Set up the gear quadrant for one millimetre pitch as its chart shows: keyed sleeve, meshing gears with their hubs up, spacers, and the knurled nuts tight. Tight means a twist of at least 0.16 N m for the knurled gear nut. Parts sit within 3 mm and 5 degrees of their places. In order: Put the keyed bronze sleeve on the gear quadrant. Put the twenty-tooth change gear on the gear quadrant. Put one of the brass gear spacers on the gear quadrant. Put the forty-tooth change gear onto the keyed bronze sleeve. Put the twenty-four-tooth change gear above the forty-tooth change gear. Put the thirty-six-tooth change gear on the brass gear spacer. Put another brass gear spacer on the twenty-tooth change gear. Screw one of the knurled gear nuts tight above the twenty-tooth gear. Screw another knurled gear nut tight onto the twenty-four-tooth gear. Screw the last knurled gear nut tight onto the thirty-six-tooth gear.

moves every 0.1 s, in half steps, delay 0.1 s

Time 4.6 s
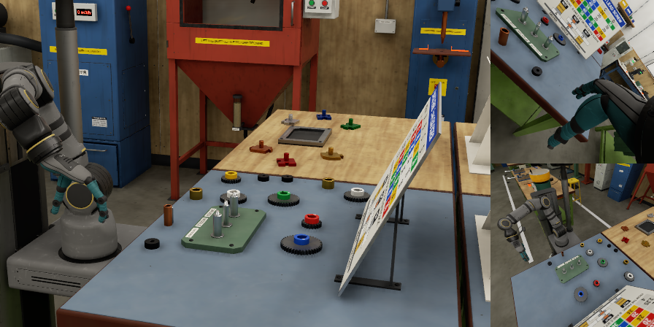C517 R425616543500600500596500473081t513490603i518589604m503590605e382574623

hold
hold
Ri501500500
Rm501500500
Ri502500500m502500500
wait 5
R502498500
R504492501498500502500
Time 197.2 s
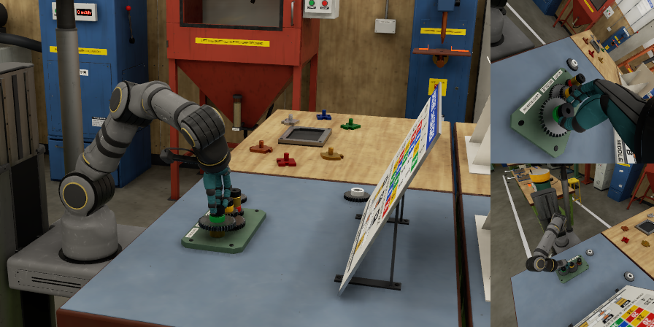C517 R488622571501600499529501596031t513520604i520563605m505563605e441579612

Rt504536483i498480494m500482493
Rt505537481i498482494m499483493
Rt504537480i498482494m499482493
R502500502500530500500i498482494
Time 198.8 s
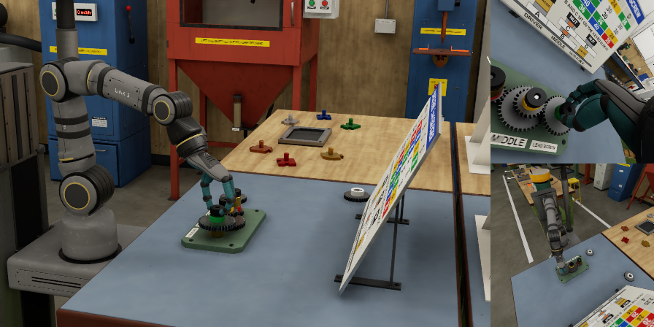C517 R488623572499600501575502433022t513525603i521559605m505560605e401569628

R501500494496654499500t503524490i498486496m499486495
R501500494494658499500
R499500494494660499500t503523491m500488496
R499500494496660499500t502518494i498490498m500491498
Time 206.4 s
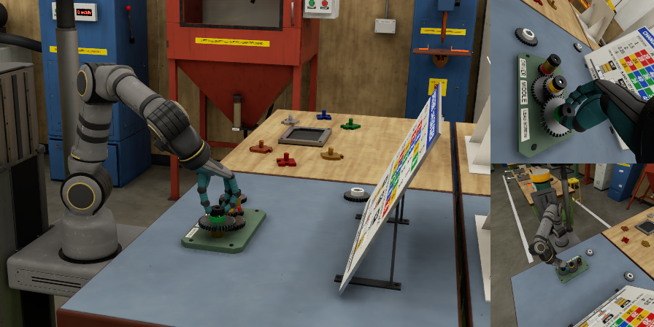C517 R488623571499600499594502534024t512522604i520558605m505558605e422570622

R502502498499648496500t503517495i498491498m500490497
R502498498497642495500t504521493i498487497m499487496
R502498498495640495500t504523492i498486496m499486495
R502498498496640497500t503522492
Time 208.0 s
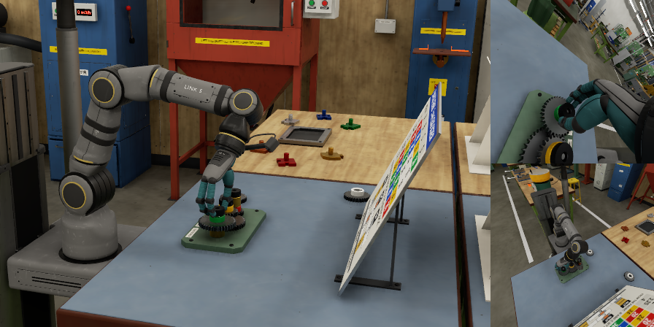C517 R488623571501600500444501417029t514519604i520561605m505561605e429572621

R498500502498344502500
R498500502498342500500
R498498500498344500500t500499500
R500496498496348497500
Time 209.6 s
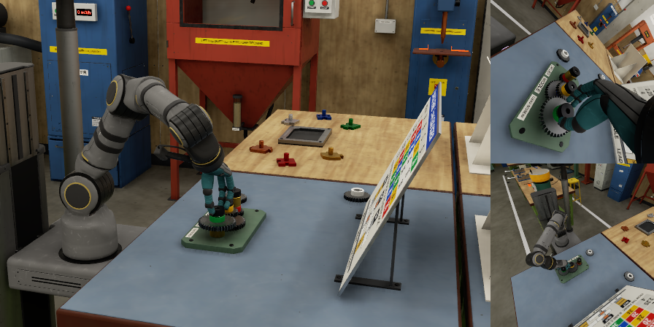C517 R488623571501600498545501589031t513519604i520563605m506562605e439576616

R498500502502604500500t501510498i499494499m499495499
R498500502502640498500t502524492i499487497m499488496
R498500500502652498500t504537483i498480495m499481493
R498502502502656498500t506537481i498481494m499483493
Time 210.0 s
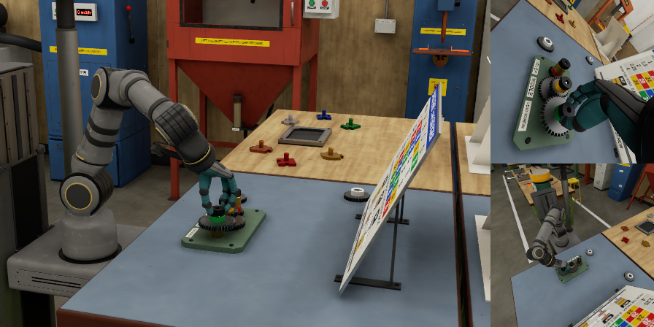C517 R488623571499600499582501557023t512523604i520559604m505558604e430572619

R500502500502652498500t507537480i497480493m499481492
R502500500499648496500t506534483i497481494m500481493
R504498499497644495500t506530485i498482494m501483493
R504498499495640495500t504527488i498483495m501485495
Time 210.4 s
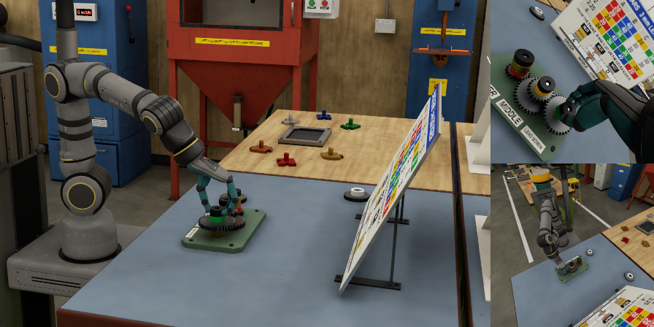C517 R487623571498600501597502476021t512525603i520559605m504558604e404569623

R504498499496640497500t503524490i498486496m500487495
R504500499496644497500t503521492i497488497m500489496
R503500496496648497500t502517494i498490498m500490497
R503500496496654499500t502516495m500491497
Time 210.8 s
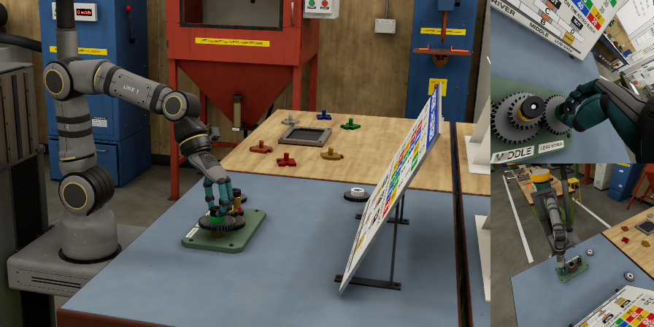C517 R488623572499600502553502415022t513525603i521559605m505559605e403569629

R503500494496658499500t502516495
R501500494496660501500
R501500496496660501500t501510498i499495499m500495499
R499500496498660502500t500502499i500501500m500501500
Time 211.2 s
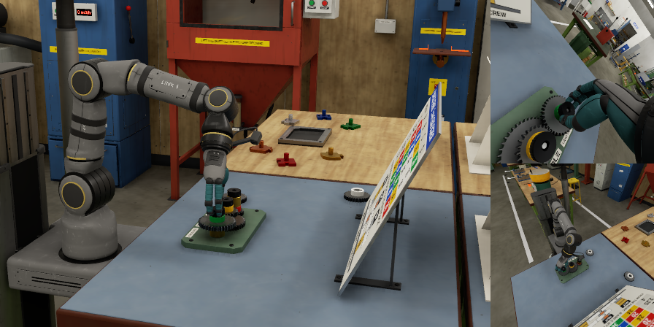C517 R488623572501600502471502404022t513523604i521558605m505557604e417569626

R498500498497616504500t500501499i500502500m500502500
R498500498497524504500t501500499i500503500m500503500
R498500498498436502500t501500500i500503500m500503500
R498498498498380502500t502499500i500504500m500503500
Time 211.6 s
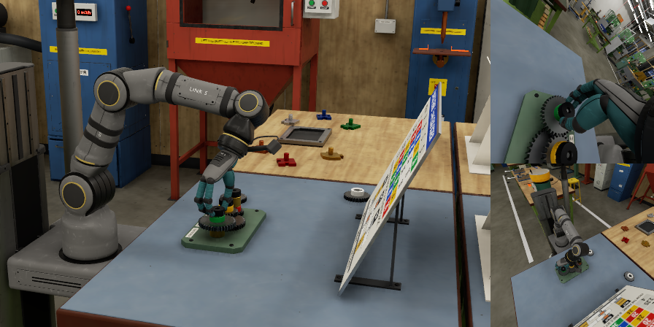C517 R488623571501600500429501429027t512520604i521560605m505560604e432573620

R498498498498354502500i500501500m500501500
R500500500498346502500
R498498500498344500500m500499500
R500498500498344500500t500501499i500499500
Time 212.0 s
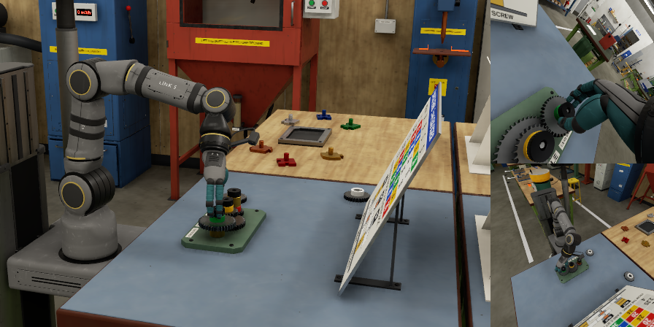C517 R488624571500600501499501400030t514519604i521562605m505561604e416569627

R500496498498348498500t499500500
R500496498496354497500t499498500m500500501e439504487
R501496496497358495500
R501498496497360495500
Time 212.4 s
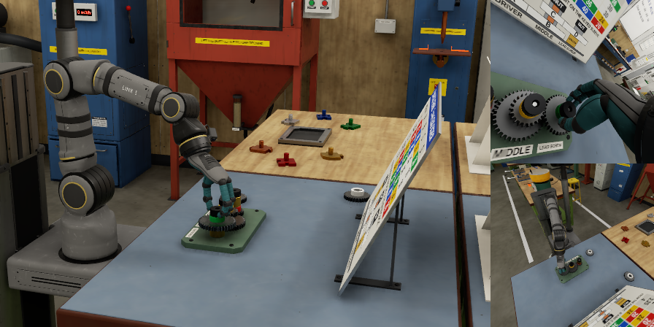C517 R488624572499600501573502432031t513519604i521562605m505561605e402569630

R501500494499358496500
R503498494500354498500m501500499
R503494496499348496500
R506490499499342494500m501499499
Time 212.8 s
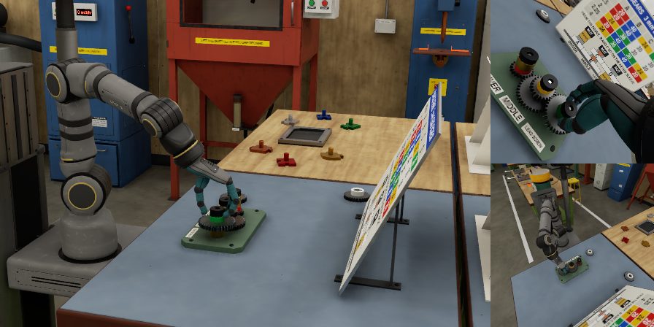C517 R487624571497600501600503502032t513518604i521562605m505562605e405568623

R506490499499340492500t500500501i499500500m501500500
R506496499501340494500t500503501m500500501
R504502499503344496500m499501500
R500506500504380499500t500505500
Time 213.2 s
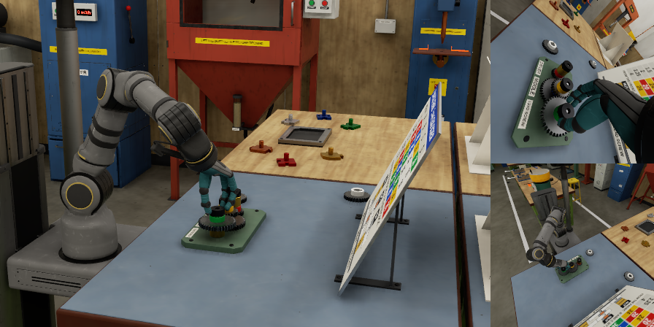C517 R488623571500600498563502578032t513518605i520562605m506563605e433573619

R498504500504428501500t500507499i500496500m500496499
R498504500t502521493i499489498m500489497
R500502500502488500500t504534485i498482495m499482494
Rt504538481i498482494m499483493
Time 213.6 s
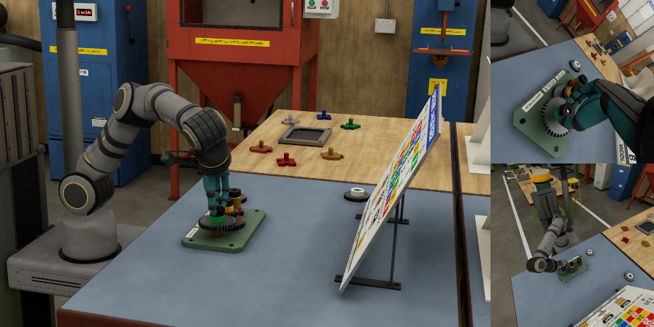C517 R488623571501600499526500596023t514522604i520558605m505559604e443580612

Rt503534483i498484495
R502500500500504500500t502533484i498484495m500484494
R504500501500540502500t502530486i498485495m500485494
R504500503500586502500t501527488i499487496m500487495
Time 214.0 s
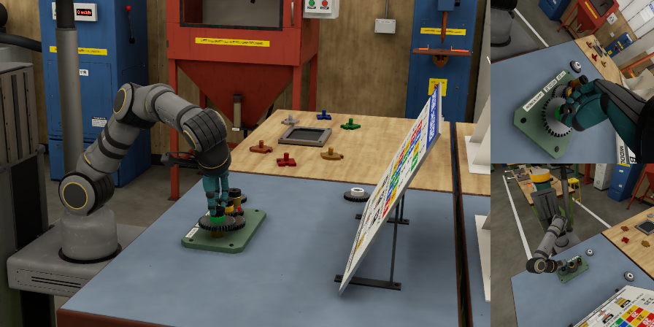C517 R487623571501600500526500596021t514524604i520557605m504558604e444580612

R504500501500626500500t500523491i499489497m500489496
R502500500500648498500t499520493i499491498m501491497
R502502500502656498500t498518494i498492498m501492498
R500504500504660499500t498516495i498493498m500493498
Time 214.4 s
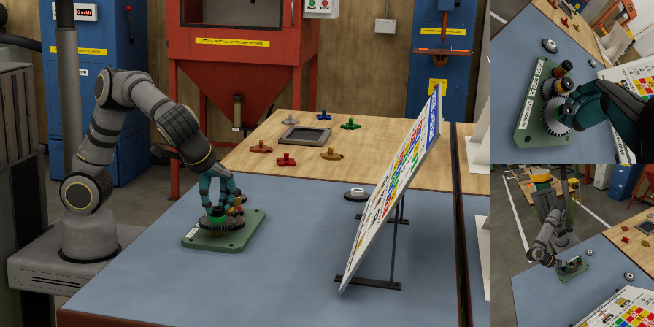C517 R488623571500600498579502561022t514523604i521557605m505558604e432573619

R500504498502656498500t499515495i498494498
R503502496501650496500
R503500496497644495500t502518495i499490498m500489497
R503498496495640495500t503523491i498486496m500485495
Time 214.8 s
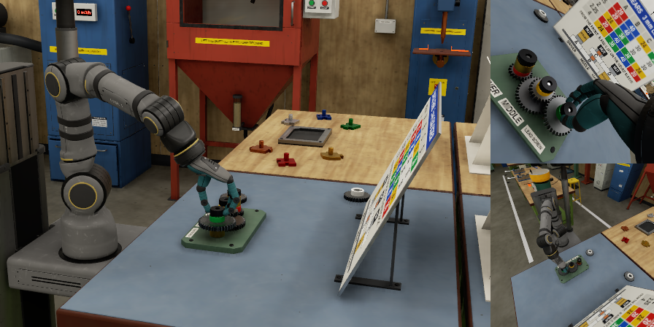C517 R487624572498600501598503480023t512524603i520559605m505560605e405568623

R503498496494640497500t503529488i498483496m499483494
R501500496496642497500t503528488i498484495
R501500494496648499500t503526490i498486496m499485495
R499500494496652499500t503524491i497487496m500486495
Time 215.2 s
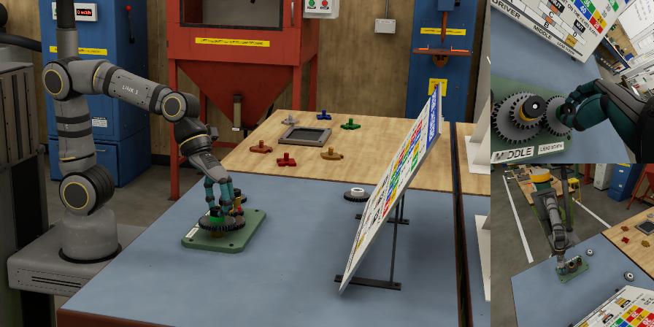C517 R488623572500600502557502418021t513525604i521557605m505559605e402569629

R497500493496658499500t502521492i497489497m500487495
R497500493496660499500t501519493i498491497m500489496
R497500495498660502500t500512497i499494499m500493498
R497500495498660502500t500504499i500499500m500499500
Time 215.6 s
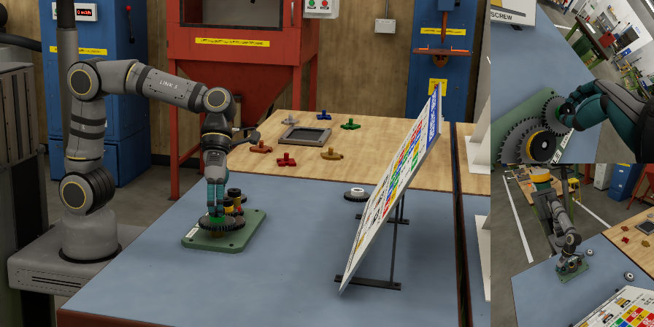C517 R488623571502600501475501403022t514523604i520557605m506558605e416568626

R496500497499630504500t500501500i500501500m500501500
R496502499499544504500t500500499i500502500m500502500
R496502499500452502500t501500500i500503500m500503500
R496500499500386502500t501500499i500503500m500503500
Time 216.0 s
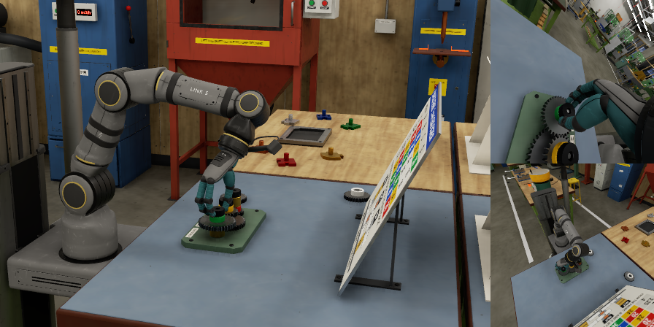C517 R488624571501600500428501431027t513520604i520559605m506560605e432573620

R498500500500358502500t500499500
R498500500498346502500m499500500
R500500500498342500500
R498498502498344500500m500499500
